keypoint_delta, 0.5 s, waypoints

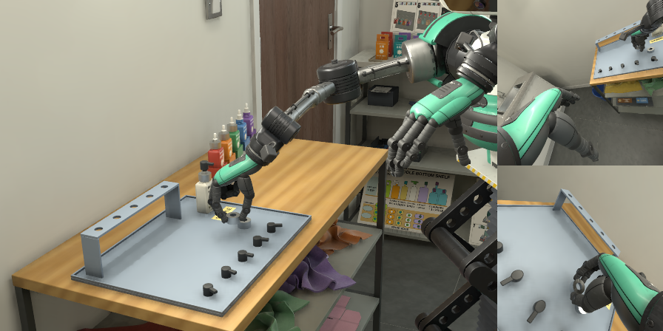R -53 583 1286, -1 100 0, -100 -1 10, 22, tips 15 26 124, 23 62 126, 6 64 125, -10 40 60, -21 39 54. L 272 362 980, 0 100 0, 99 0 16, 96, tips 15 12 123, 21 -106 124, 4 -106 125, -13 -107 122, -28 -104 102. Base. Camera 636, -1 34 94, 100 3 0

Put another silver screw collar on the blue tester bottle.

R519460620488500507516500493t502513497i499492498m500494497r500501497l500501498 L500500501500499500500499500 B500500500
